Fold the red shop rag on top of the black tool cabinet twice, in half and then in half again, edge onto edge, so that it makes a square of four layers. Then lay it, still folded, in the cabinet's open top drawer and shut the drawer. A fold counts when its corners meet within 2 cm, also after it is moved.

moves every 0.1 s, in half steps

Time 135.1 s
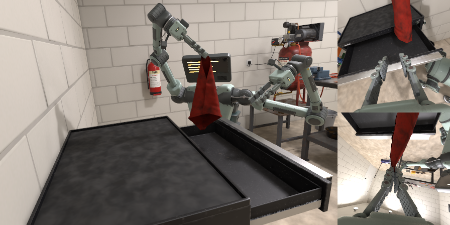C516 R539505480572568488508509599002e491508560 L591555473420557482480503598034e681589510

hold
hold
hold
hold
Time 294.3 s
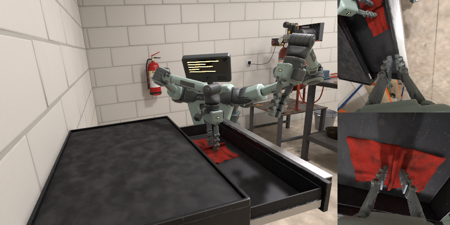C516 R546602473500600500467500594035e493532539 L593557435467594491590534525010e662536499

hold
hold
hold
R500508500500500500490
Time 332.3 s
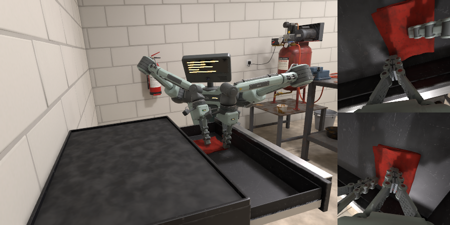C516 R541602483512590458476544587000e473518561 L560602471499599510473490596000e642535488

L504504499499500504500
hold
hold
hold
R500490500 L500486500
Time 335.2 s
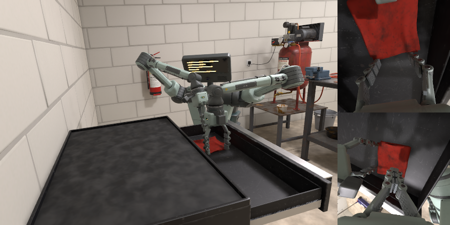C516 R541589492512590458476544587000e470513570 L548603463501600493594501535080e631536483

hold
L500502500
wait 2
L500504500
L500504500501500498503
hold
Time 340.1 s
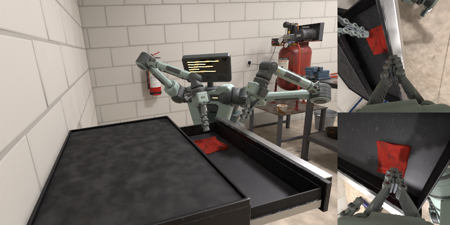C516 R542589492512590458476544587000e470513570 L581578480457589486584545529000e680560509

L470496494518444479500
L467496493522434478500
L464494494526430480500
L464496494529428483500
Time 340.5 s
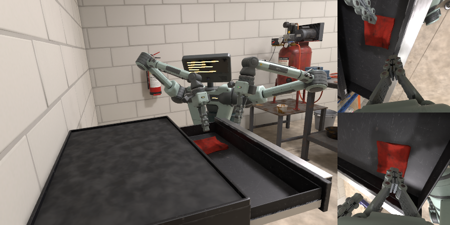C516 R541589492512590458476544587000e470513570 L573577479480597487565523572000e666543499

R503502499 L466500494530428487500e433448472
R506504500 L468506495529428491500e442464478
R511510500 L472520496523426489500e446470483
R514514496 L475532500519426483500e450472487
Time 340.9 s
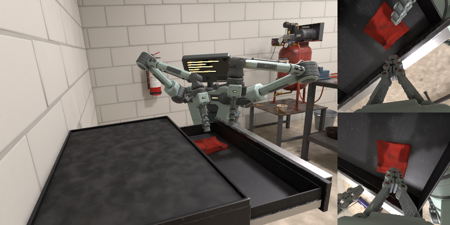C516 R543590492512590458476544587000e471513569 L566578478493600501517500599000e652533494

R518516496 L483542500515430482500e454480486
R520518497 L489548502512440483500e465492486
R516520497 L494552504508464490500
R510518497 L499552504
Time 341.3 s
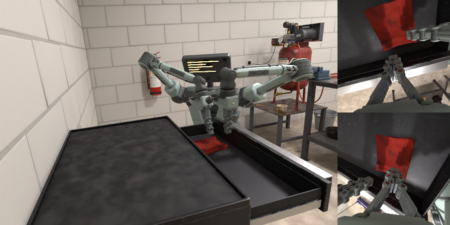C516 R546594491512590458476544587000e474513566 L563589478503599510474491596000e644530491

R508514496 L501548503
R508512496 L501538503499500502500
L499522502
R500502500
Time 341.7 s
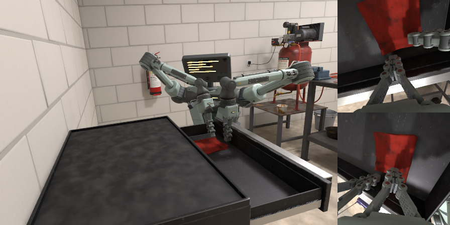C516 R548596491512590458476544587000e476513564 L563597479503599510473491596000e645533490

L500500500
hold
R500502500
R500508500 L500504500
R500516500 L500510500
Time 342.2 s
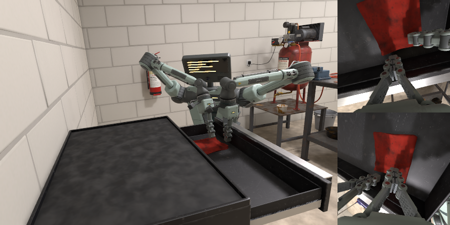C516 R548597491512590458476544587000e476513564 L563598479502599510473491596000e645533490

R500520500 L500512500
R500520500 L498512499
R500516500 L496510499
R500510500 L496508499
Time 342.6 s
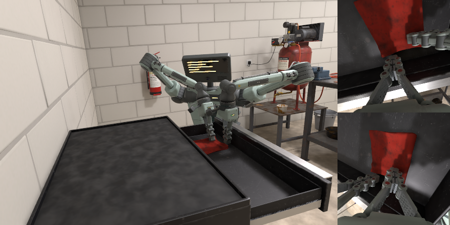C516 R548601491512590458476544587000e476514562 L563600479503599510473491596000e645533490

L496506499
L494506498
L494508498
L496508499
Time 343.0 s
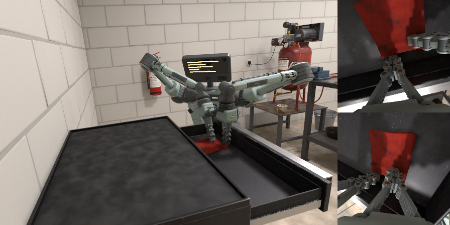C516 R548602491512590458476544586000e476514562 L562602478503599510473491596000e643534489

L498508499
L500506500
L500504500
hold
hold
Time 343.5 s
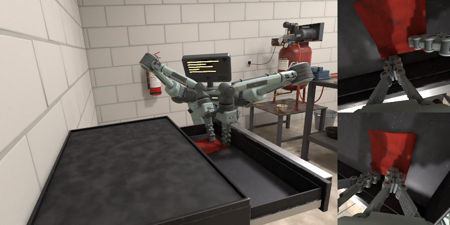C516 R548602491512590458476544586000e476514562 L561603478502599510473491596000e643534489

L503504497
R500502500 L505504493
L506504489
L508504490
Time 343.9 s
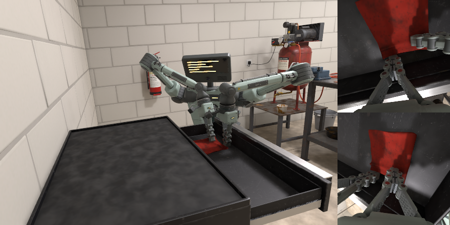C516 R548602491512590458476544586000e476514562 L562603477502599510473491596000e644534489

L508504490
L508504490
L508504490
L508504490
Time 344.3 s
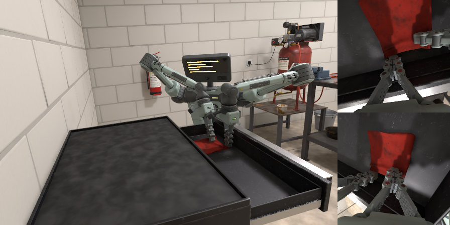C516 R548602491512590458476544586000e476514562 L563603475502599510473491596000e645535489

hold
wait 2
L501502496
L501498498
L502496501
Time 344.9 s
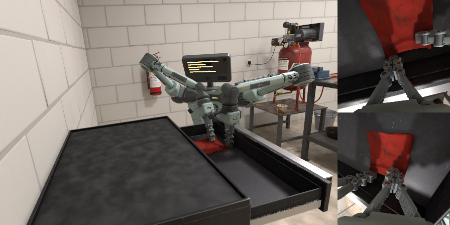C516 R548602491512590458476544586000e476514562 L564603475502599510473491596000e645535489

R500500500 L503494503
R500492500 L505490504
R498484499 L505482504
R496474501 L500472506e501496503
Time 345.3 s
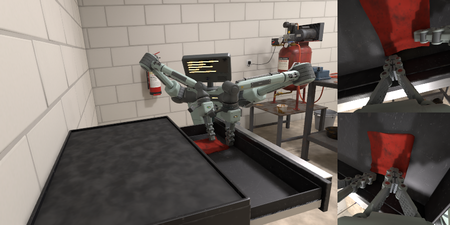C516 R548600491512590458476544587000e476514563 L565600475502599510473491596000e646534490

R492468504 L495466509e497492503
R487466506 L492468516e494486504
R485468507 L490470522e494484506
R492480506 L493484514e495492502
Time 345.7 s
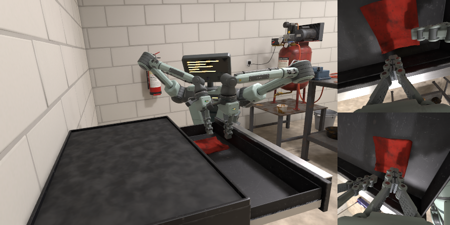C516 R545593492512590458476544586000e473513567 L563593479502599510473491596000e645531491

hold
L500500500
hold
hold
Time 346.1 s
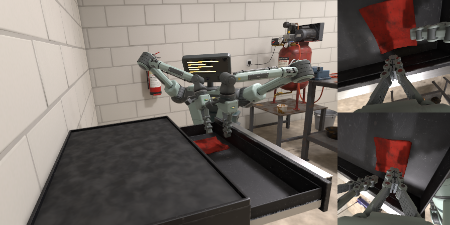C516 R545592492512590458476544587000e472513568 L563592479503599510473491596000e645531491

hold
R510512497 L501512498
R518526496 L501524498
R521532495 L503530499
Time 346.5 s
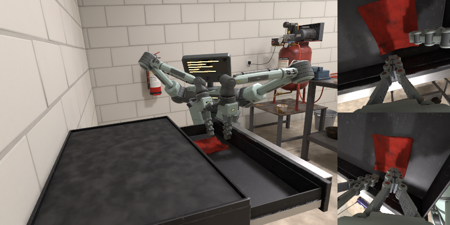C516 R547596492512590458476544587000e474513565 L563596479502599510473491596000e645532490

R521530495 L502528501
R516524497 L500524500
R509520499 L498518499
R502514501 L498512499
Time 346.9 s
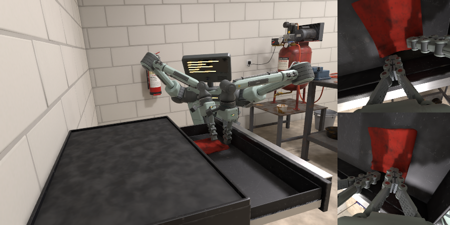C516 R550601491512590458476544587000e478514562 L563600479503599510473491596000e645533490

R500510500 L496510499
L495508496
L496506494
L499504491
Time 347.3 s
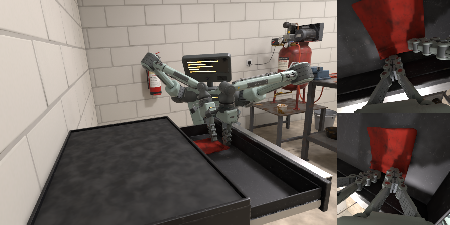C516 R550602491512590458476544586000e478514561 L562602478503599510473491596000e644534489

L501502490
L503502491
L503500491
L503500491
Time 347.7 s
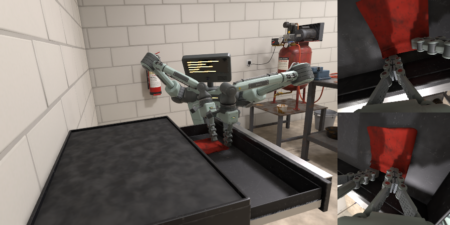C516 R550602491512590458476544586000e478514561 L563602476502599510473491596000e644534489

L505500491
L505500491
L505500491
L505502491
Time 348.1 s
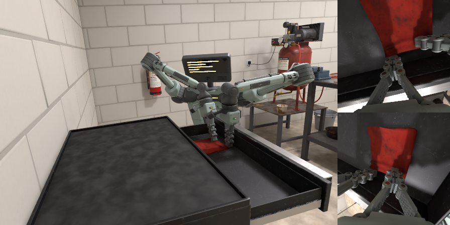C516 R550602491512590458476544586000e478514561 L564602474502599510473491596000e645535489

L505502493
L504504495
hold
L500504500
hold
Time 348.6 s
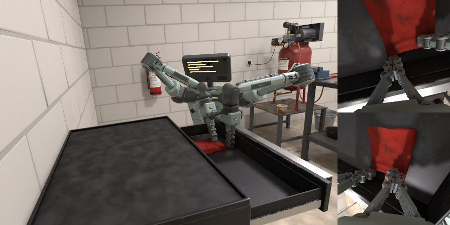C516 R550602491512590458476544586000e478514561 L565603473502599510473491596000e645535489

hold
L500500500
L500496500
R500498500 L504492501
R499492502 L506486502
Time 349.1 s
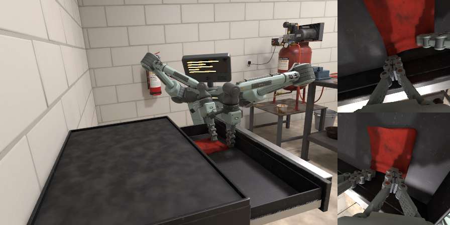C516 R550601491512590458476544587000e478514561 L565601473502599510473491596000e646535489

R496480501 L502474501
R491470501 L492462497500500500510e495492502
R484468503 L466462488497500503508
R482470502e488490521 L441470481495500507513
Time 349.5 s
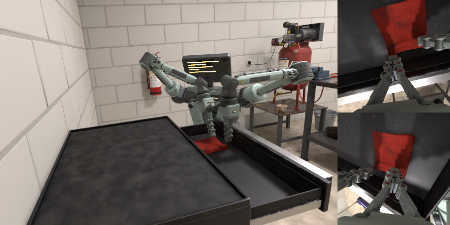C516 R548595492512590458476544587000e475513564 L560594472500600508473492596000e643533490

R480474503e489492519 L428478477495500507500
R480480503 L426488476496500505519
R482486502 L430498477498500506500
R485488501 L436506477499500504517
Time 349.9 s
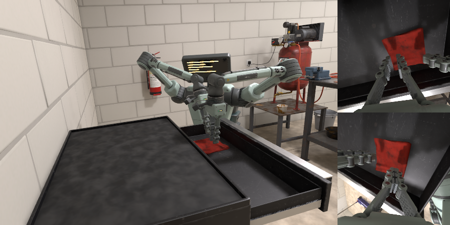C516 R544591492512590458476544587000e472512568 L544592467497600507474493596023e630529487

R489490500 L446510479
R491492501 L455512484
R496496501 L475506491
L492502497
